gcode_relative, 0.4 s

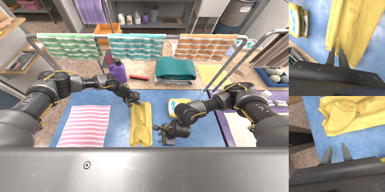R 254 -94 930, 0 31 -95, 100 -1 0, 30. L 498 36 915, -1 -52 -85, -4 85 -52, 14. Base. Head 0 58. Camera 119 0 1625, 53 0 -85, 0 -100 0

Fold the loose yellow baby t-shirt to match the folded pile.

T2 G91 G1 X-26.5 Y32.1 Z11.8 A2.3 B5.3 C12.4 S29.6
